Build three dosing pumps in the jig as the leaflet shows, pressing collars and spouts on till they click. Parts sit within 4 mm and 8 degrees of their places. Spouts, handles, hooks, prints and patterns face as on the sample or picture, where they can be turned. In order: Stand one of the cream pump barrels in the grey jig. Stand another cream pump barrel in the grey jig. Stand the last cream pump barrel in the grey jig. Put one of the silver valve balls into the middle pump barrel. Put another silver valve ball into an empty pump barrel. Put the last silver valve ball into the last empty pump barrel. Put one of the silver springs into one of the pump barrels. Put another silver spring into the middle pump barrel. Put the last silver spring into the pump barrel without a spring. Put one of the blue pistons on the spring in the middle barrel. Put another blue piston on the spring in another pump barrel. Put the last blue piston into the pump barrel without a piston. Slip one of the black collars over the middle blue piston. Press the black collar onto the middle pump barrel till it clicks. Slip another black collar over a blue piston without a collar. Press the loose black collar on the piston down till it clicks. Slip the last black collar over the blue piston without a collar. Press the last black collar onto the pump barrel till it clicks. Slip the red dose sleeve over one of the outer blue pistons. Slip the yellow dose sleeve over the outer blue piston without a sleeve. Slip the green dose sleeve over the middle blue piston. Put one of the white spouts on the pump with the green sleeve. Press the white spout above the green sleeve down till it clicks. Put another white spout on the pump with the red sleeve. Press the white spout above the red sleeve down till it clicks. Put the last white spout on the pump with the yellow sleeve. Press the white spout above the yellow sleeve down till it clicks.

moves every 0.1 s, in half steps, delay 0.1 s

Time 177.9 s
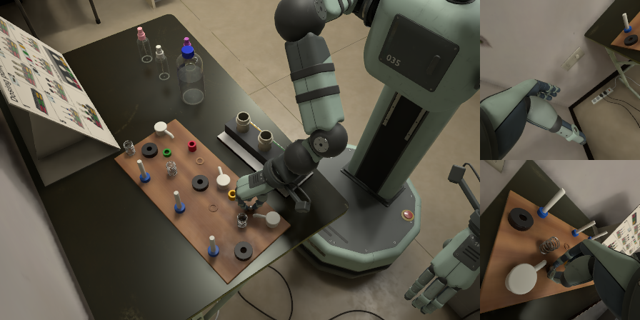C556 R509701355501600501400501494003t512527604i513549605m506537561r491534555e529607402 L577651300499600500573501568081t513510603i518411604m503411605r489410602e661590323

R500496503
R500492503
R500478503498488499500
R502460504498476499500
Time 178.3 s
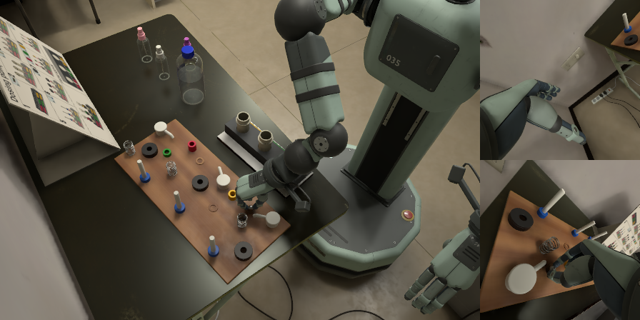C556 R509700355501600501400501493003t513527604i513548605m506537560r492534553e528605404 L577651300499600500573501568081t513510603i518411604m503411605r489410602e661590323

R504444508500462500500
R510438513500450500500
R518448522498446499500
R527464531500446497500
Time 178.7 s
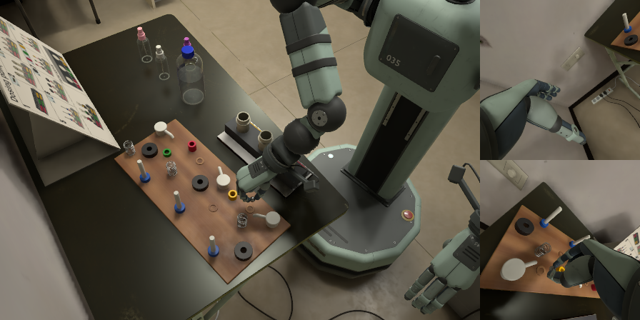C556 R511689357501600501407501463003t513527604i513548605m506537559r492534553e523592415 L577651300499600500573501568081t513510603i518411604m503411605r489410602e661590323

R535472540501442498500
R541472548500440500500
R546472551498440499500t500503499i501498500r500500499
R546472554498438499500e458486589
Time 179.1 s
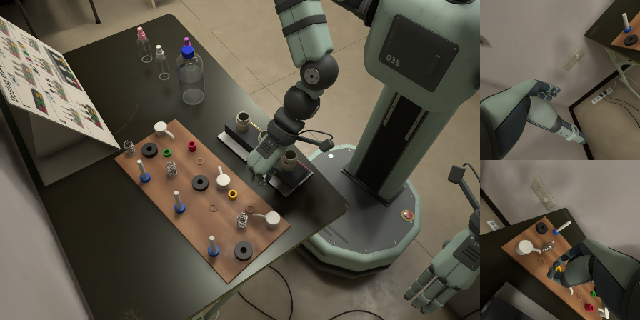C556 R517683364501600501427502432003t513527604i513548605m506537559r492534553e519586426 L577651300499600500573501568081t513510603i518411604m503411605r489410602e661590323

R546472554500438500500e458496592
R546474551500440500500
R538478542500444497500
R530486533501450498500
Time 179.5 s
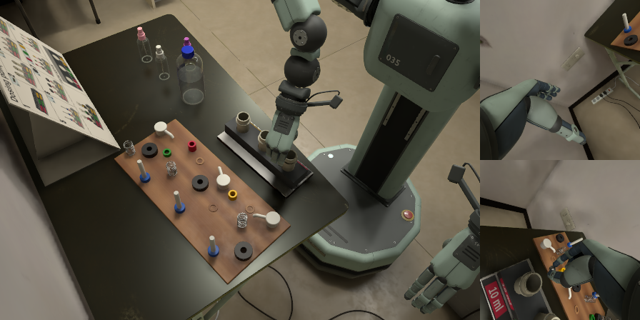C556 R528677375501600501469501405003t513527604i514549606m506537559r492534552e510584449 L577651300499600500573501568081t513510603i518411604m503411605r489410602e661590323

R520502523500458500500
R513516515500468500500
R505516509500482500500
hold
